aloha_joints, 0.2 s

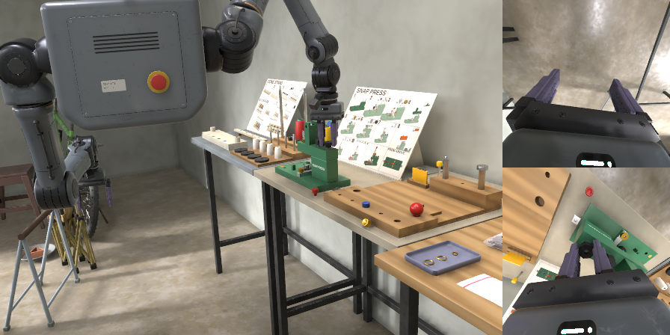R joints 144 24 123 128 19 12 159, 215 -547 949, 0 -1 -100, 55 84 -1, 27. L joints 7 0 -4 95 3 -102 2, 470 221 760, 0 0 -100, 0 100 0, 94. Torso joints 417. Base. Camera -1126 -71 1268, 95 -16 -26, -19 -98 -7
[0.114, 0.000, -0.074, 1.659, 0.045, -1.773, 0.030, 1.00, 2.506, 0.423, 2.145, 2.237, 0.326, 0.204, 2.769, 0.29, 0.417, 0.000, 0.000, 0.000]

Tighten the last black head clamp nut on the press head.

[0.112, 0.000, -0.076, 1.663, 0.045, -1.776, 0.031, 1.00, 2.533, 0.438, 2.144, 2.241, 0.297, 0.207, 2.860, 0.45, 0.416, 0.000, 0.000, 0.000]
